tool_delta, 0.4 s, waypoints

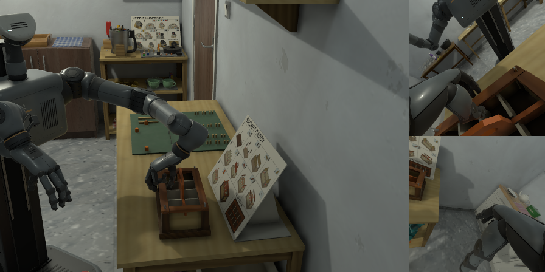R -386 606 996, 0 100 0, 87 0 -49, 96, tips 17 -13 122, 29 106 123, 6 107 125, -18 107 121. L -126 774 1333, -1 100 -3, 99 1 13, 32, tips 16 -23 123, 26 -71 125, 6 -71 125, -13 -40 63. Base. Camera 879, 1 40 92, 100 -2 0

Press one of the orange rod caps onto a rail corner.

L501500492t500500500i500500500m500500500r500500503 B500500500
